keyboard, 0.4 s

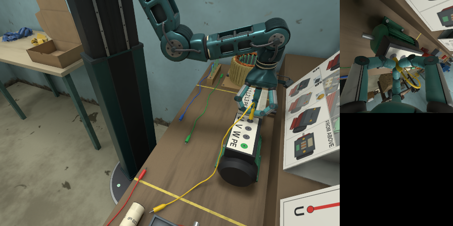R 242 419 463, -23 85 -48, -38 -53 -75, 10, tips 0 -11 133, 12 7 134, -12 7 134. Base. Camera 1355, -3 65 76, 100 5 0

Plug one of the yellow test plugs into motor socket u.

> d1 r2 s1 x10
